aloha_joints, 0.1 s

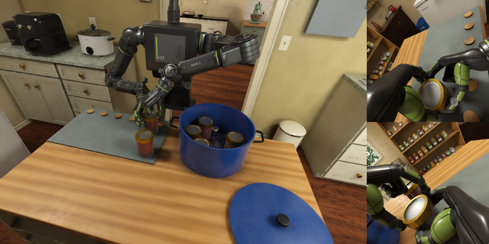R joints 2 34 -54 128 -39 -50 142, 394 -24 76, 51 80 -31, 84 -54 -1, 61, tips 15 9 124, 24 85 126, 6 85 126, -10 43 56, -22 42 51. L joints 104 26 -117 119 59 -40 53, 400 -16 111, 2 2 -100, -56 83 0, 63, tips 14 -8 124, 23 -86 125, 6 -86 125, -10 -43 56, -22 -42 51. Torso joints 464. Base. Camera 1049 237 596, -79 -12 -60, -19 98 5
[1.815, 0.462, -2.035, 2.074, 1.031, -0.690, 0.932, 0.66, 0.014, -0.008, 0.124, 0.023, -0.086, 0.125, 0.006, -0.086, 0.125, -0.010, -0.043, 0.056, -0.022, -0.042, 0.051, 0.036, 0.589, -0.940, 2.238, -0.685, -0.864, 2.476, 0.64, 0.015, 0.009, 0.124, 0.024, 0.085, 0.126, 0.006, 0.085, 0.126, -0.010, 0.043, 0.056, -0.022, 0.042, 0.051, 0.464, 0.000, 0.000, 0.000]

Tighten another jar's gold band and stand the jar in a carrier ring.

[1.894, 0.433, -2.151, 1.987, 1.380, -0.450, 0.431, 0.50, 0.017, -0.041, 0.118, 0.022, -0.068, 0.123, 0.006, -0.071, 0.123, -0.010, -0.043, 0.056, -0.021, -0.041, 0.052, 0.080, 0.656, -0.944, 2.226, -0.610, -0.762, 2.480, 0.48, 0.016, 0.040, 0.119, 0.023, 0.070, 0.124, 0.006, 0.069, 0.123, -0.011, 0.042, 0.055, -0.021, 0.041, 0.051, 0.465, 0.000, 0.000, 0.000]
